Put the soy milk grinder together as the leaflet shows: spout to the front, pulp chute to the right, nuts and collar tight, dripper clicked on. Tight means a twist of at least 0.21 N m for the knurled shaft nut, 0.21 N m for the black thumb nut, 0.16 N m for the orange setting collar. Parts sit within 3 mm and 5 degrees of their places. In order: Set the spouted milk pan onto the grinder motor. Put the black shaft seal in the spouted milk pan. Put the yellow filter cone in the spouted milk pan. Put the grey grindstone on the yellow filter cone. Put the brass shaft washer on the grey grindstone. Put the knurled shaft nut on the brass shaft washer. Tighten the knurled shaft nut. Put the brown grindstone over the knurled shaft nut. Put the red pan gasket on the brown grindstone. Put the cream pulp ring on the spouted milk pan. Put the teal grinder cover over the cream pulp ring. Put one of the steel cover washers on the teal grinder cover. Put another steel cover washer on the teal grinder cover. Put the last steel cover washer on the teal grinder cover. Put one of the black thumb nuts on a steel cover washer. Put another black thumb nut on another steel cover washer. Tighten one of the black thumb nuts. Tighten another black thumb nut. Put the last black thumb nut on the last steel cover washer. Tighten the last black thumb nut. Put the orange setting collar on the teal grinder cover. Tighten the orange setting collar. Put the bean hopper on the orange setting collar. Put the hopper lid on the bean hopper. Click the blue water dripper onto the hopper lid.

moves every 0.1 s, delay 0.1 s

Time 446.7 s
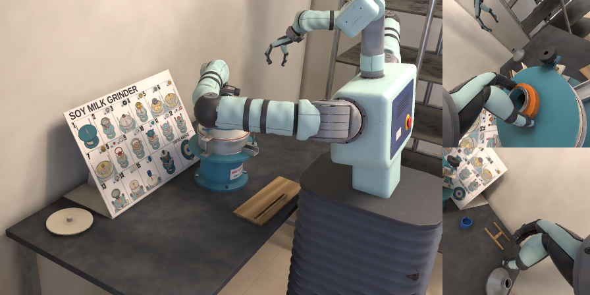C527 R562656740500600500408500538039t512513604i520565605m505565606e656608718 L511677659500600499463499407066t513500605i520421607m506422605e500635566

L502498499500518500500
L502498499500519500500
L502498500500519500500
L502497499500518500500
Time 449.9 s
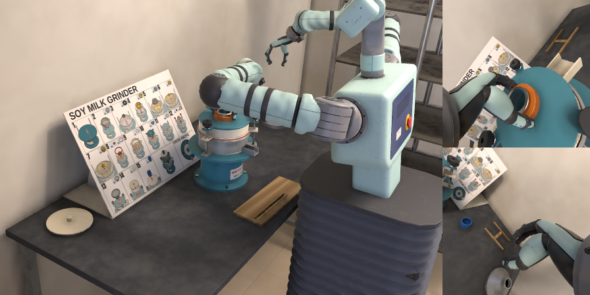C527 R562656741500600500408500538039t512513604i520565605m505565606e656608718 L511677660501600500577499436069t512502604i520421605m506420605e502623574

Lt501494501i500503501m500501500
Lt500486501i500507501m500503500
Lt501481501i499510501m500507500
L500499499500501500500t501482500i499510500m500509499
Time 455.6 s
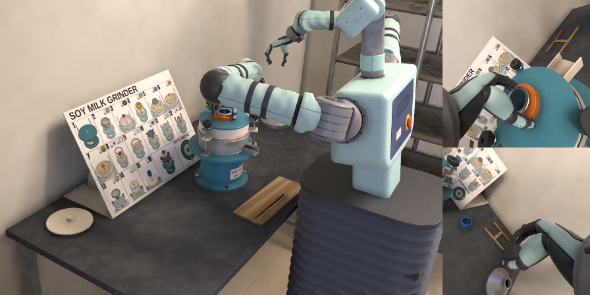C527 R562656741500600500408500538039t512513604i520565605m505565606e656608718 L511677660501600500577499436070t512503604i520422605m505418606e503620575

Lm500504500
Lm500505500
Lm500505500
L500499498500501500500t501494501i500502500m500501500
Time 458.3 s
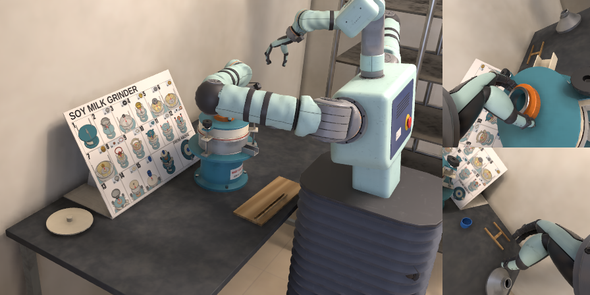C527 R562656740500600500408500538058t512504605i519577607m505573606e656608718 L511677660500600499543499410065t513501605i520423605m505423605e500625567

Rt500485498i498512498m498516499
Rm499509499
hold
hold
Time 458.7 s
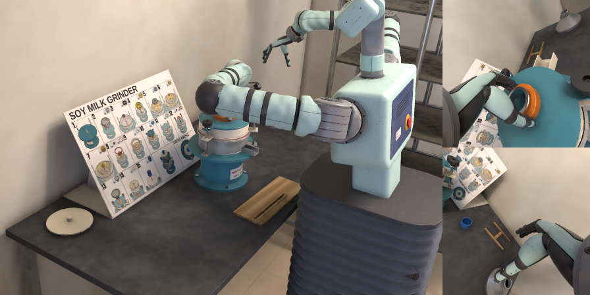C527 R562656740500600500408500538081t512489603i517587605m503589605e656608718 L511677660500600499543499410065t513501605i520423605m505423605e500625567

Lt495488500i500506500m501506499
Lt498496500i500502500m500502500
L501499498500500500500t500501500i500499500m500499500
Lt500501500i500498500m500498500
Lt500502500i500498500m500498500
L500498499501502500500t500502500i500498500m500498500
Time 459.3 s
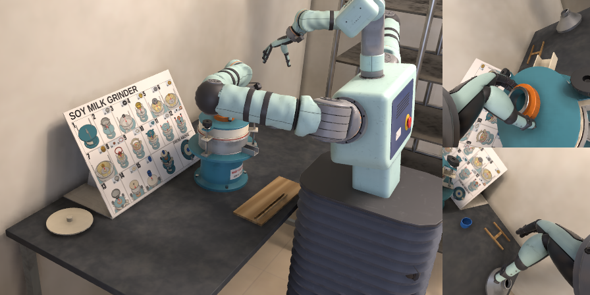C527 R562656741500600500408500538081t512489603i517587605m503589605e656608718 L511677660500600499543499410070t513503604i520421605m504421605e500625567

Lt500505500i500493500m500492500
L500499498500500500500t500506499i500492500m501490500
Li500494499
L501496499i500497499
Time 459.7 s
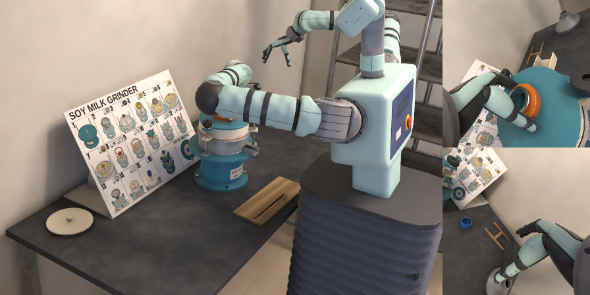C527 R562656740500600500408500538081t512489603i517587605m503589605e656608718 L511677660500600500542500409081t512509604i520412605m505412606e500625567

L501486499m500499500
L499476497i500499500
L494475489
L487480478
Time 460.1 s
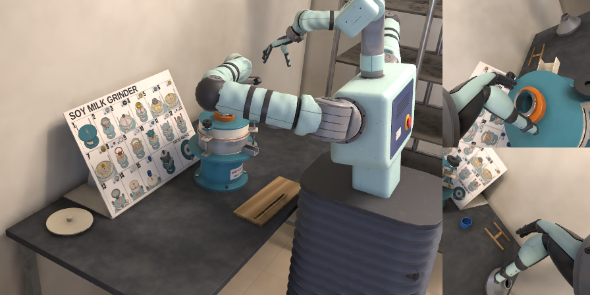C527 R562656741500600500408500538081t512489603i517587605m503589605e656608718 L510669658500600500542500409081t513510603i520411604m505411605e500621565

L478489465
L471498454
L468504450
L468506451
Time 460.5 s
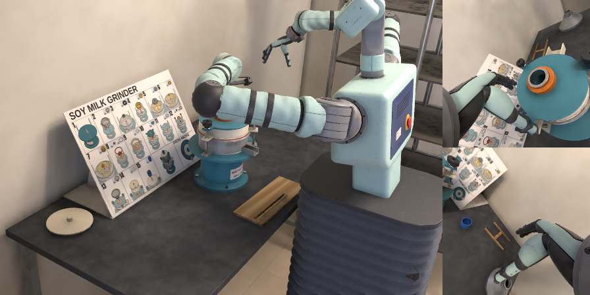C527 R562656740500600500408500538081t512489603i517587605m503589605e656608718 L498668640499600500542500409081t513510603i520411604m505411605e498620545

L473507458
L480506467
L489503481
hold
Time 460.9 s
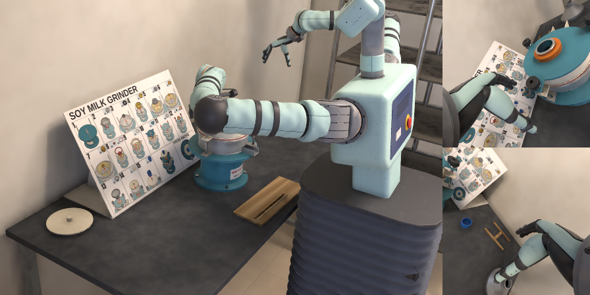C527 R562656740500600500408500538081t512489603i517587605m503589605e656608718 L489671626500600500542500409081t513510603i520411604m505411605e500622530

hold
hold
hold
hold
hold
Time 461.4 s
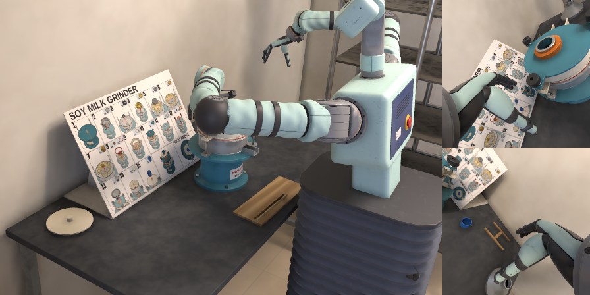C527 R562656740500600500408500538081t512489603i517587605m503589605e656608718 L489671626500600500542500409081t513510603i520411604m505411605e500621530

R501498499
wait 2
R501498499
hold
R499499498500500501500
R494502497498500502500
R488505495496501505500
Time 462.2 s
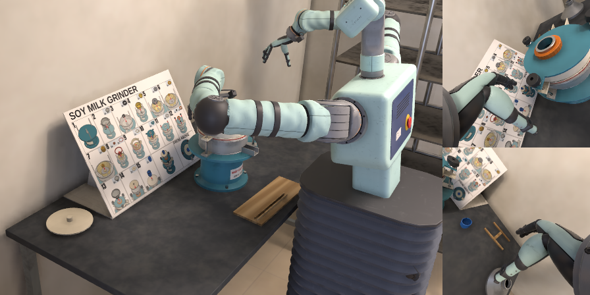C527 R561656740499600499408499538081t512489603i517587605m503589605e655609718 L489671626500600500542500409081t513510603i520411604m505411605e500621530

R482508494494501508500e490510506
R477512492492501510500e487516508
R473516491489502513500e486518508
R470518490486504516500e487522508
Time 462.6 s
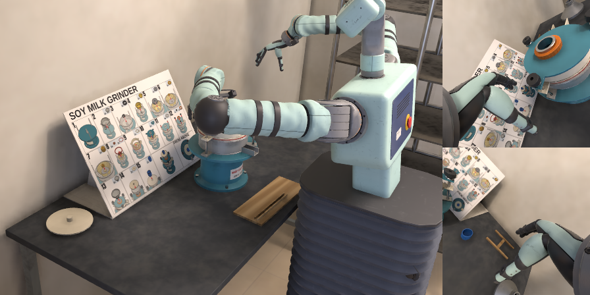C527 R552661737487598488409493540081t512489603i517587605m503589605e651614721 L489671626500600500542500409081t513510603i520411604m505411605e500621530

R470520490483506518500e488530509
R473522492480508520500e491537506
R477523497479511522500e494544505
R485523505477515523500e500547501
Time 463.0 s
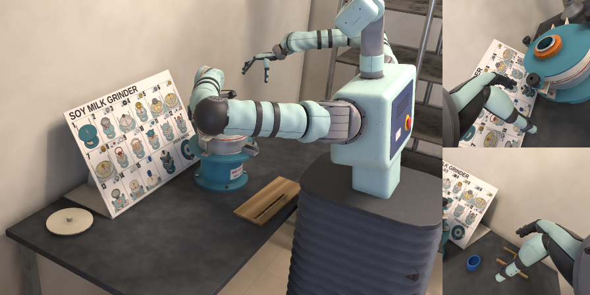C527 R538670733460585465417482553081t512489603i517587605m503590605e647629723 L489670626500600500542500409081t513510603i520411604m505411605e500621530

R495526513476518524500e507551497
R507525523477522525500e513551492
R521528532477525524500e519551486
R536529540479528522500e524547483
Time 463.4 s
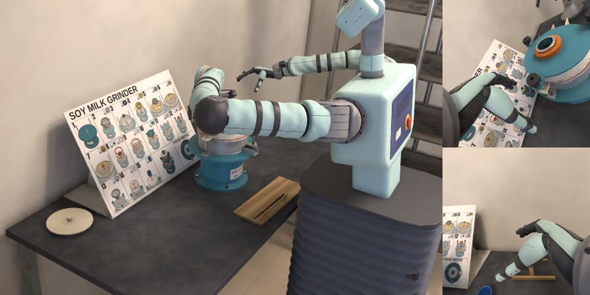C527 R536681740424550457443482580081t512489603i517587605m503590605e653650720 L489671626500600500542500409081t513510603i520411604m505411605e500621530

R551531544482530521500e528543479
R563532545485531519500e530537475
R571530542489530516500e530531474
R575527537492529513500e528525474
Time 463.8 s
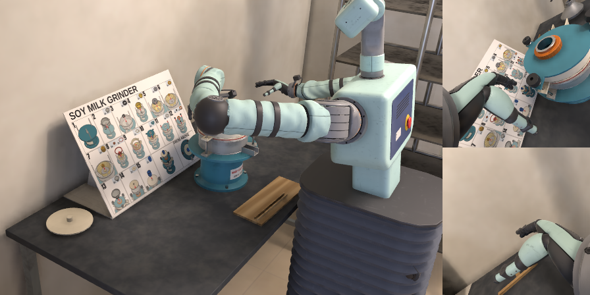C527 R558693761402516488487497599081t512489603i517587605m503590605e667665711 L489670626500600500542500409081t513510603i520411604m505411605e500621530

R572523529494526511500e525520476
R565518521496522509500e521514479
R553513515498518506500e515511483
R537507509499512504500
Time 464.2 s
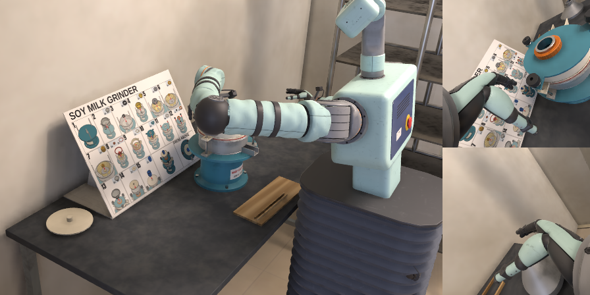C527 R588703775403503522522506597081t512489603i517587605m503590605e678671702 L490671626500600500542500409081t513510603i520411604m505411605e500621530

R519503503500506502500
hold
hold
hold
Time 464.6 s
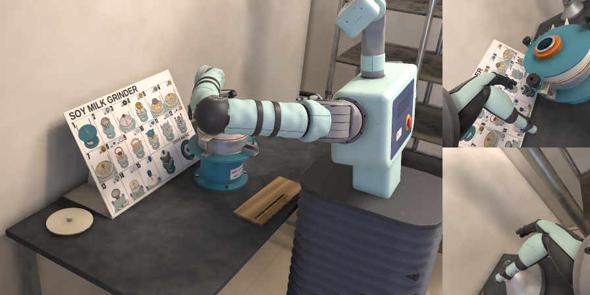C527 R596704778405500530530507595081t512489603i517587605m503590605e679671700 L489671626500600500542500409081t513510603i520411604m505411605e500621531

hold
R493508501
R487518504
R485523505
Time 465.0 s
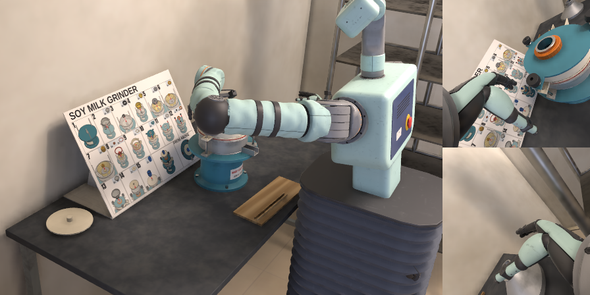C527 R593707778405500530530507595081t512489603i517587605m503590605e675675700 L490671626500600500542500409081t513510603i520411604m505411605e500621530

R486525504500501500500
R487525504
R487524504
R486519504
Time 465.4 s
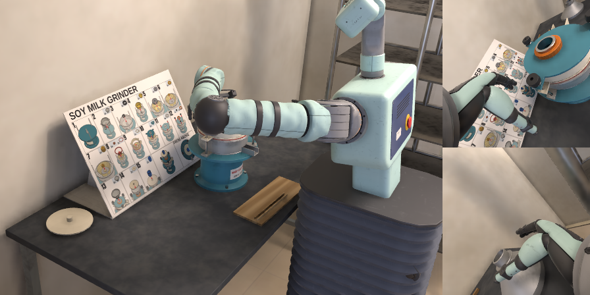C527 R587719780405500531531507595081t512489603i517587605m503590605e663682701 L489671626500600500542500409081t513510603i520411604m505411605e500621530

R484512505
R482505506
R480500506
R482498506
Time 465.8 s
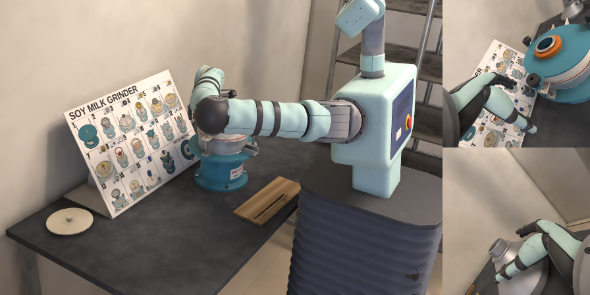C527 R579724783405500531530507595081t512489603i517587605m503590605e652685702 L489671626500600500542500409081t513510603i520411604m505411605e500621530

R485498504
R492498502
hold
hold
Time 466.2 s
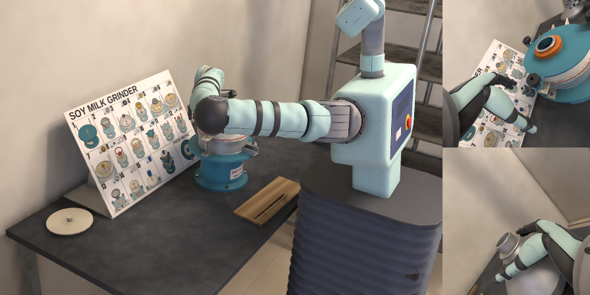C527 R574724785405500531531507595081t512489603i517587605m503590605e648685703 L489671626500600500542500409081t513510603i520411604m505411605e500621530

Rt500507501i500498500m500497500
Rt500509501i500495500m500495500
Rt500508501i500496500m500495500
Rt500506500i501500499m500495500
Rt500506500m500495500
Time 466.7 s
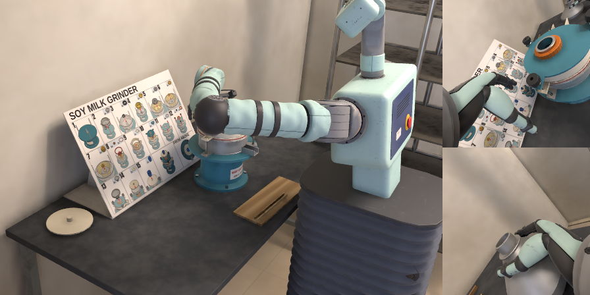C527 R574724785405500531531507595072t512498604i517580607m504585605e648685703 L489671626500600500542500409081t513510603i520411604m505411605e500621530

Rt500505500m500500501
Rt500506500i500508498m500501500
Rt500506500
Rt500506500
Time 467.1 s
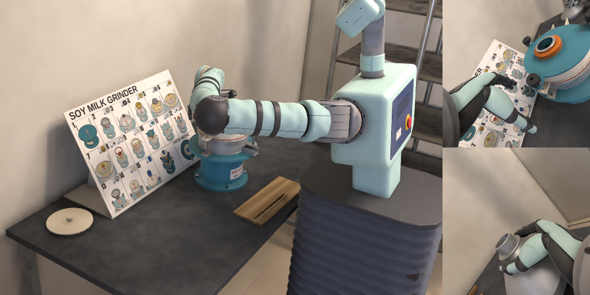C527 R574724785405500531531507595066t512505604i518585606m504584605e648685703 L489671626500600500542500409081t513510603i520411604m505411605e500621530

Rt500505500
Rt501510500i500494502m500496501
Rt501520498i500486503m500492500
Rt502528495i499481503m500488500
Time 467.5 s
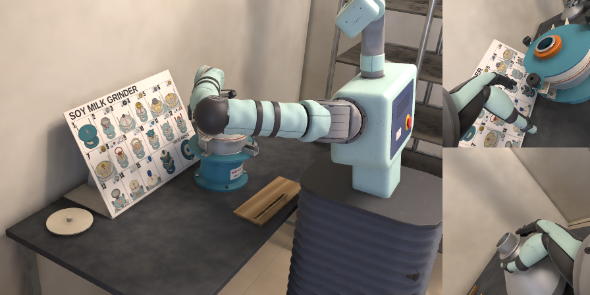C527 R574724785405500531531507595059t513511605i518581607m504585605e648685703 L489671626500600500542500409081t513510603i520411604m505411605e500621530

Rt502525495i499485502
Rt502526493i500486499m499482499
hold
Rt502526493
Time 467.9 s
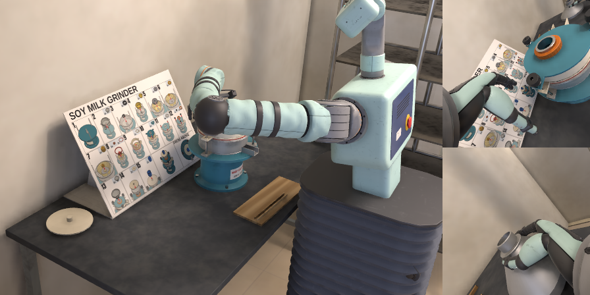C527 R574724785405500531531506595053t513513604i517574607m505584605e648685703 L489671626500600500542500409081t513510603i520411604m505411605e500621530

R500497499
R500487498502499500500
R498476497506498499500
R490469491513495496500t504525493i500485500m498488499
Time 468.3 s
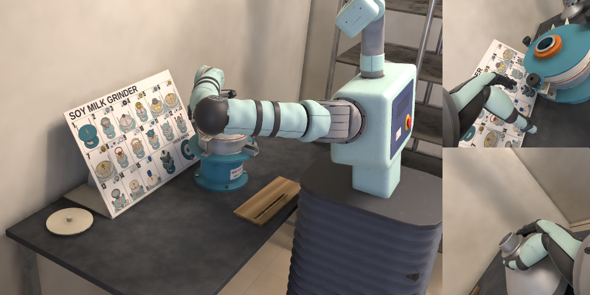C527 R573720784404500529529502596045t511518604i518573607m504578605e651684703 L489671626500600500542500409081t513510603i520411604m505411605e500621530

R481467483520491494500t505526492i500485498m499485498
R476468477525490495500
R473470473526489495500
R471472471526489496500
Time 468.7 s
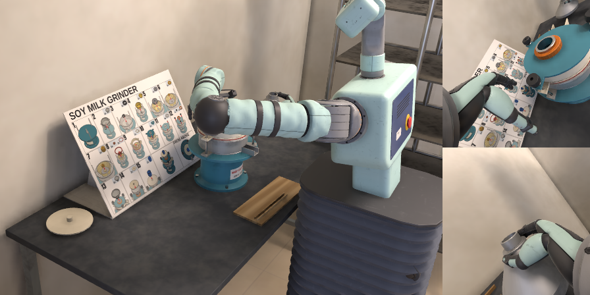C527 R563707775401500516515467593045t514517604i517572606m503577605e651682705 L489671626500600500542500409081t513510603i520411604m505411605e500621530

R471473469527489497500
R472474467527489498500t500526492m500487499
R472474465527489499500
R473475464527489500500
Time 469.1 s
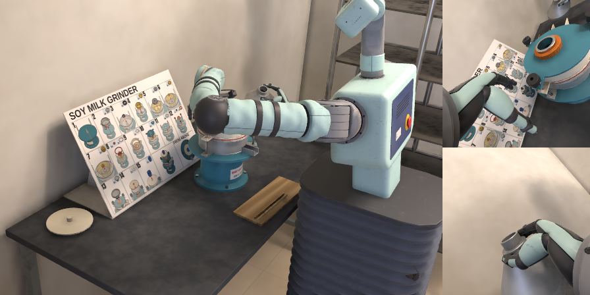C527 R551696761400500500500432574045t514517604i517572606m503577605e647681706 L489671626500600500542500409081t513510603i520411604m505411605e500621530

R473476463527489501500
R474476462526489502500
R474477462526488503500
R475478461527488504500
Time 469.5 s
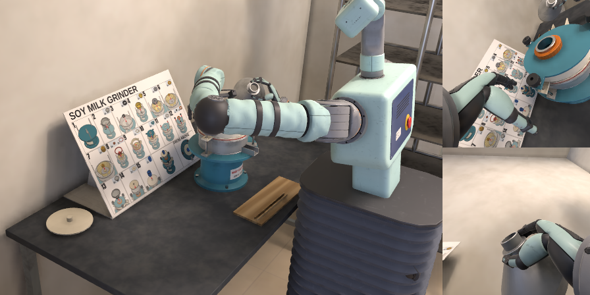C527 R539687744401499484494409541045t514517604i517571606m503577605e640680708 L489671626500600500542500409081t513510603i520411604m505411605e500621530

R476478460527489505500
R478478460526489506500
R479478459526489507500e474488507
R479479458526489508500t499527492m501487499
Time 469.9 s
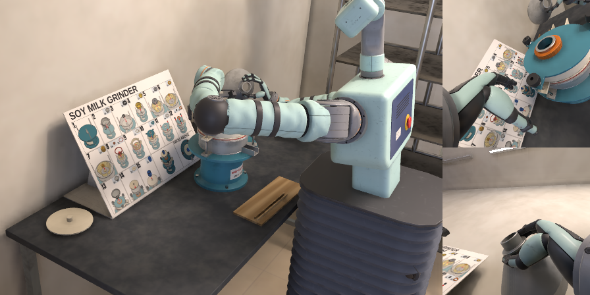C527 R530678726405499469500400502045t514517604i517571606m503577605e630676710 L489671626500600500542500409081t513510603i520411604m505411605e500621530

R480479458525489509500
R481480458525489509500
R482481458525489510500
R484482457524489512500
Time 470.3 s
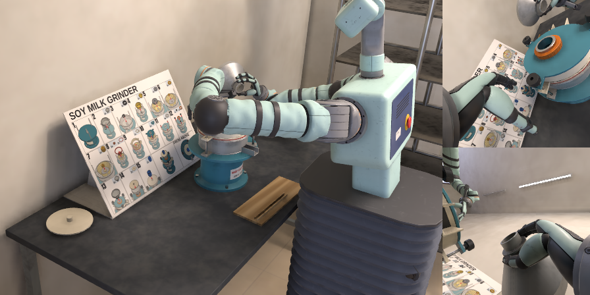C527 R522671707411500454518407467045t513517604i518571606m504577605e620671711 L489671626500600500542500409081t513510603i520411604m505411605e500621530

R485483457524489513500
R486483457524489513500
R487484457523489514500
R488485457522489515500
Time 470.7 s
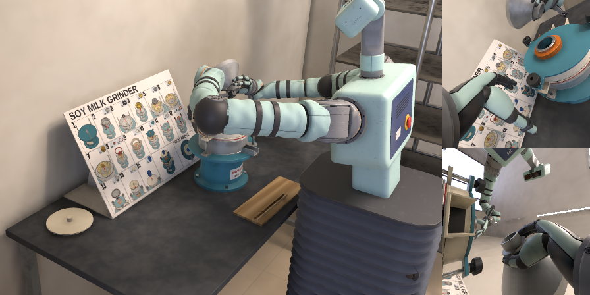C527 R516665688420500440543430443045t513517604i518571606m504577605e608666710 L489671626500600500542500409081t513510603i520411604m505411605e500621530

R490487458521490516500
R492489458520490517500
R493492460520489517500
R495497464519490518500
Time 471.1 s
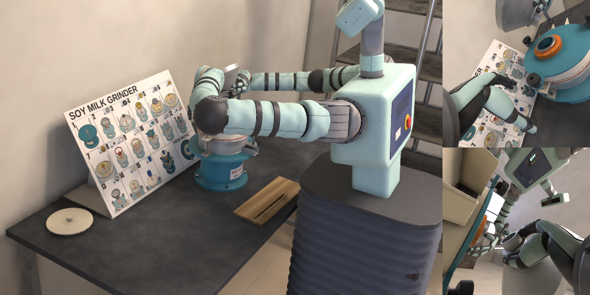C527 R512661669430500428567464435045t513517604i518571606m504577605e598660708 L489671626500600500542500409081t513510603i520411604m505411605e500621530

R497503469517491517500
R499508480513493513500
R500511491508495508500
R501507497504497504500
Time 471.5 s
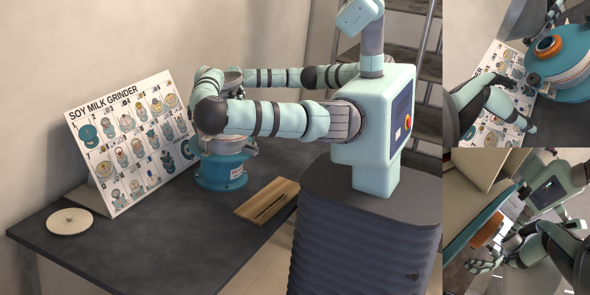C527 R511665660439500421579491439045t512517604i518571606m504577605e591657704 L489671625500600500542500409081t513510603i520411604m505411605e500621530

hold
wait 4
R502498500
hold
hold
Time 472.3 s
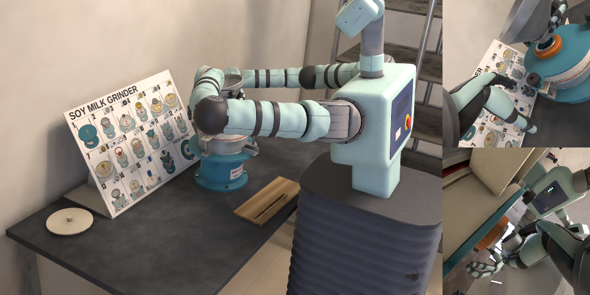C527 R511666660439501421579493439045t512517604i518571606m504577605e591657704 L489671626500600500542500409081t513510603i520411604m505411605e500621530

hold
R501499500500500503500
R501499501501500507500
R500499501501500508500
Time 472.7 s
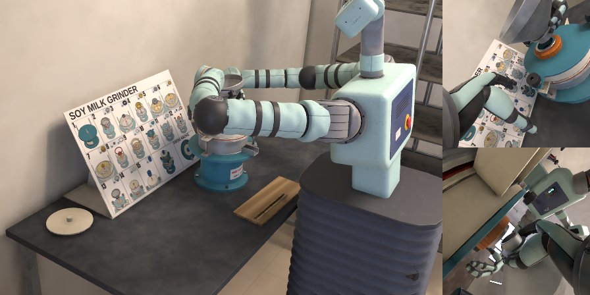C527 R511666660439498421579497439045t512517604i518571606m504577605e591657704 L489671626500600500542500409081t513510603i520411604m505411605e500621530

R500499500501500508500
R500499500501500508500
R500499500501501507500t502527491
R500499500501501507500
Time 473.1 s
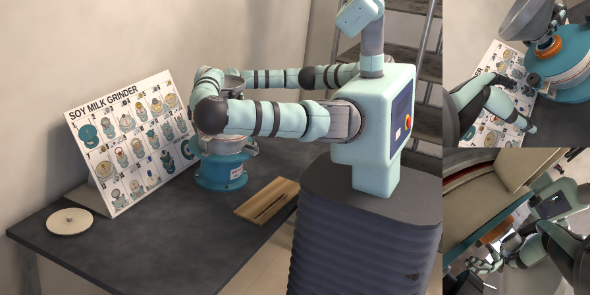C527 R510666661440492421579507439045t512517604i518571606m504577605e590657703 L489671626500600500542500409081t513510603i520411604m505411605e500621530

R500499501501500507500
R501502500500500505500
R501504499
hold
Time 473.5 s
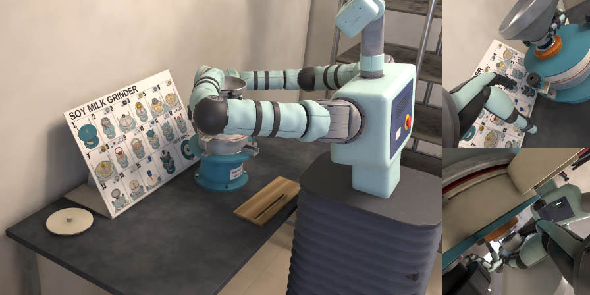C527 R510668661440487421578512439044t513517604i518571606m504577605e590658702 L489671626500600500542500409081t513510603i520411604m505411605e500621530

hold
hold
R502498500503500500500
R502498500507500500500
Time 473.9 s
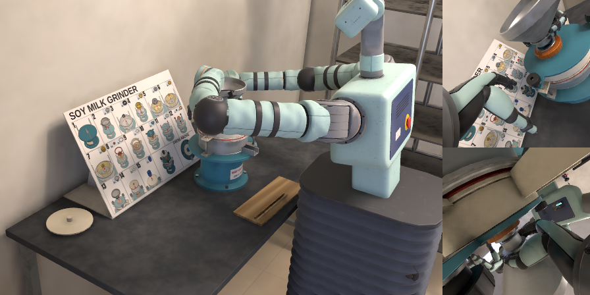C527 R510668661440489421578514439044t513517604i518571606m504577605e590657703 L489671626500600500542500409081t513510603i520411604m505411605e500621530

R502497499508500500500
R502498499507500500500
R501500500504500501500
R502500499
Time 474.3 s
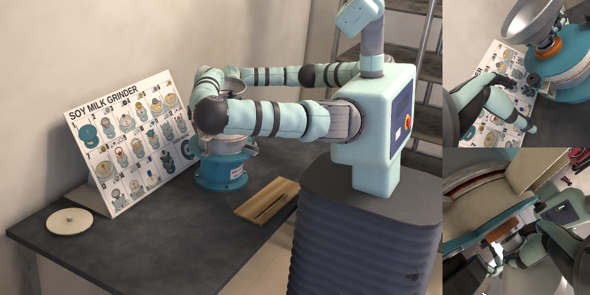C527 R510668661440496420578520441044t513517604i518571606m504577605e590655704 L489671626500600500542500409081t513510603i520411604m505411605e500621530

R502500499
R502499499
R502499497
R502498496
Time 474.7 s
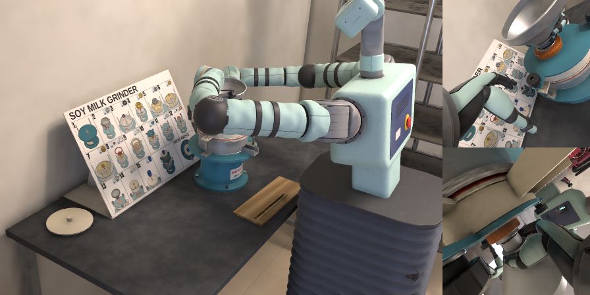C527 R510669661440496420578520441044t513517604i518571606m504577605e590655704 L489671626500600500542500409081t513510603i520411604m505411605e500621530

R502498497498500500500
R501499499496500499500
R501500500495500499500
R502501500495500500500
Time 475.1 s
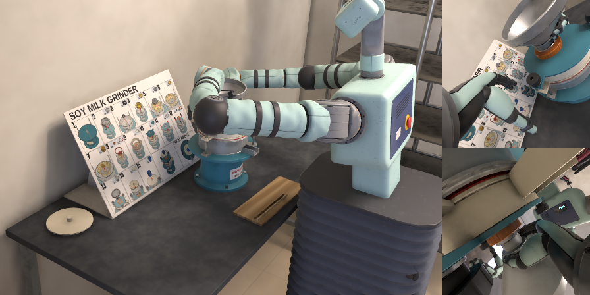C527 R510669660440493420578516440044t513517604i518571606m504577605e590657703 L489671626500600500542500409081t513510603i520411604m505411605e500621530

R502501500496500500500
R502501501496500500500
hold
hold
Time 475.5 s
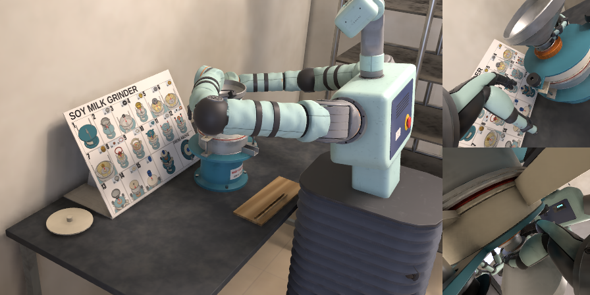C527 R510670661440488421578513439044t513517604i518571606m504577605e589659702 L489671626500600500542500409081t513510603i520411604m505411605e500621530

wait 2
R501499499t501521495i500489500m499490499
Rt500507499i500496500m500496500
Rt500499500i500501500m500501500
Rt500499500i500501500
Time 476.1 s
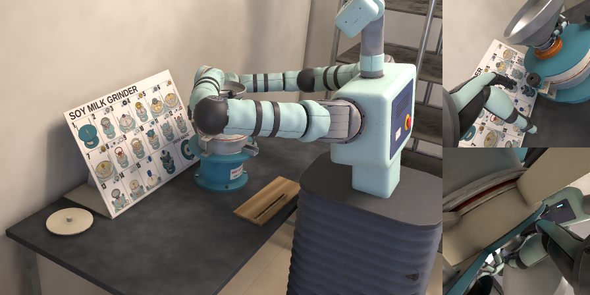C527 R510671661440488421578513439046t513516604i518572606m504578605e589659702 L489671626500600500542500409081t513510603i520411604m505411605e500621530

hold
Rt499500500i500501500m500501500
Rt499497500i500504500m500504500
Rm500504500
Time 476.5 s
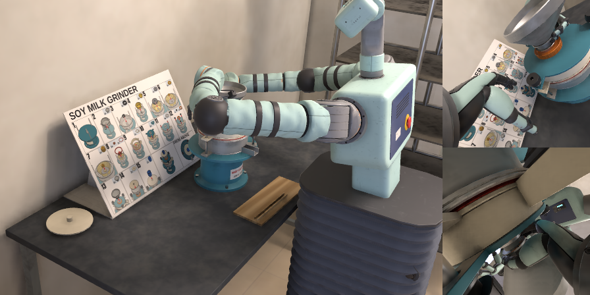C527 R510671661440489421578513439050t514514604i517574606m504580605e589659702 L489671626500600500542500409081t513510603i520411604m505411605e500621530

Rt499494499i501505500m500505500
R502498499t499488499i501506499m500502500
Rt499485499i500508499
Rt500490500m499500500
